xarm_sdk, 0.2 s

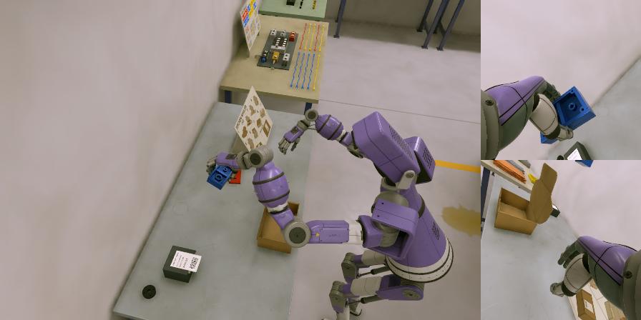R 601 -265 939, 12 13 -98, 41 89 17, 43, tips 15 18 124, 21 76 125, 4 76 125, -13 76 122. L 675 290 1231, 27 12 -96, -96 -4 -27, 58, tips 14 -9 124, 21 -81 125, 4 -82 125, -12 -82 121. Base. Camera 185 1046 2202, 34 -62 -71, -87 -49 2
right.set_servo_cartesian([601.1, -265.1, 939.3, 170.2, 2.7, 154.6])
right.set_gripper_position(378)
right.move_thumb(15.0, 18.2, 124.5)
right.move_index(20.6, 75.8, 125.2)
right.move_middle(4.0, 75.9, 125.3)
right.move_ring(-12.8, 76.4, 121.6)
left.set_servo_cartesian([675.2, 289.7, 1230.8, -164.1, 5.9, -86.0])
left.set_gripper_position(511)
left.move_thumb(14.5, -8.7, 124.4)
left.move_index(20.8, -81.1, 125.2)
left.move_middle(4.2, -81.7, 125.0)
left.move_ring(-12.3, -81.9, 121.5)
base.move(0.0, 0.0, 0.0)

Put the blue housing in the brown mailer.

right.set_servo_cartesian([600.4, -265.2, 939.6, 170.2, 2.8, 154.6])
right.set_gripper_position(376)
right.move_thumb(14.9, 18.4, 124.5)
right.move_index(20.6, 75.7, 125.2)
right.move_middle(4.0, 76.4, 125.2)
right.move_ring(-12.8, 76.9, 121.7)
left.set_servo_cartesian([641.3, 261.3, 1214.6, -164.4, 6.7, -90.8])
left.set_gripper_position(379)
left.move_thumb(15.7, -50.7, 114.4)
left.move_index(20.2, -57.3, 120.4)
left.move_middle(4.2, -69.7, 122.7)
left.move_ring(-12.7, -76.2, 121.2)
